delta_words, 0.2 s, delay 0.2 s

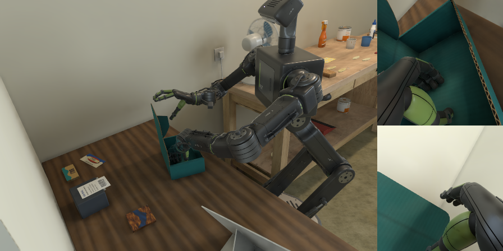R -159 512 1080, -84 47 -29, -46 -88 -10, 96, tips 15 -12 123, 21 105 124, 4 107 125, -12 107 121, -28 105 102. L -102 761 1002, 0 100 1, 50 1 -87, 45, tips 15 -18 123, 21 -79 125, 4 -78 125, -12 -80 122, -27 -82 110. Base. Camera 778, -5 49 87, 100 10 0

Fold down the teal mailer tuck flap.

R left 44 down 7 near 20 tipaway 1 cw 2 tipleft 8t500500500i500500499m500500500r500500500l500499501 L right 5 down 20 near 5 tipnear 1 tipright 1 open 5t500503501i500499501m500499500r500499500l500500500 B500500500
